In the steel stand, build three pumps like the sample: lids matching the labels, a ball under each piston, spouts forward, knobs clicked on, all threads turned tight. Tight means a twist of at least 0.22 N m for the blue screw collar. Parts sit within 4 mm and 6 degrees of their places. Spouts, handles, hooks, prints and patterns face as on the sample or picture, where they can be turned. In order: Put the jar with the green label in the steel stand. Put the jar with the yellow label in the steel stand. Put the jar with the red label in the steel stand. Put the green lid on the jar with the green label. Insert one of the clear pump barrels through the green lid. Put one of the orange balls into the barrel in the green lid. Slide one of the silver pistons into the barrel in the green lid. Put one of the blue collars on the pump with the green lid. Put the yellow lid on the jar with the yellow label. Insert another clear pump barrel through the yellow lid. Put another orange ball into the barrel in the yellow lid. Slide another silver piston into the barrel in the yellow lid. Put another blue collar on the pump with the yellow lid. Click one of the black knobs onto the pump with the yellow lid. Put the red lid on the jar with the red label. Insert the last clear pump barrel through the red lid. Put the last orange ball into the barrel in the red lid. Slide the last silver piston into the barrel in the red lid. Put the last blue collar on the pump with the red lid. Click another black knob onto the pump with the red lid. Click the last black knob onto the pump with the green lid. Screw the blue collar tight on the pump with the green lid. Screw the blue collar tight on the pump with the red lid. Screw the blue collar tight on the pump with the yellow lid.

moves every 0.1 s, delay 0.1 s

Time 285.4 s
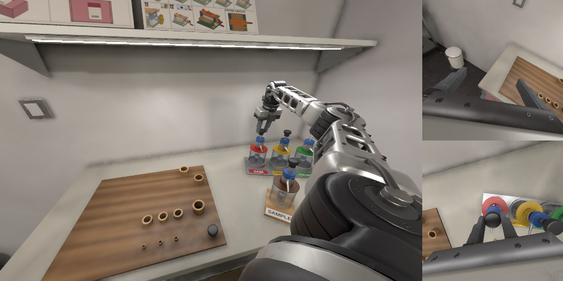C528 R566582412495598521597500523033e580541331 L383557252450554568581500559110e403534144 E452529

R502524501
R502524501
hold
hold
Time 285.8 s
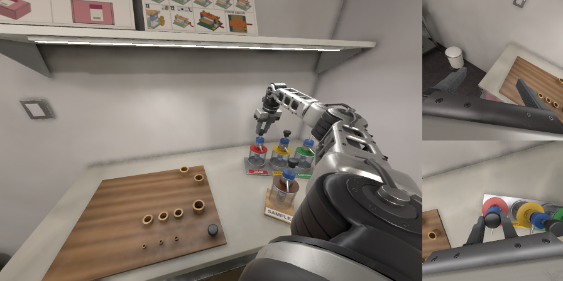C528 R566582413494597523597500523033e580541332 L383558252451554568581499559110e403534144 E452529

R502516501498500499500
R501510500
R500505500499500500500
R500500500500500500500
